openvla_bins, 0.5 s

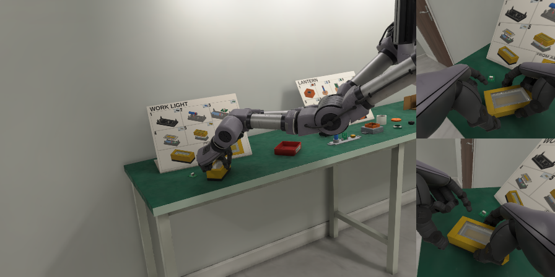R 43 109 1316, -5 99 -12, -93 0 36, 52, tips 15 11 124, 23 78 125, 5 78 125, -12 42 56, -28 39 51. L 18 104 1248, 26 67 69, 96 -9 -27, 54, tips 15 1 124, 25 -93 126, 5 -43 74, -11 -40 66, -27 -38 60. Base. Camera 493, -10 -96 -27

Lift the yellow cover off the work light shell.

128 128 128 128 128 128 99 129 128 128 128 128 128 128 129 129 128 129 128 128 129 128 131 153 136 128 128 128 82 129 111 128 126 144 128 128 128 125 128 128 126 128 128 126 128 128 128
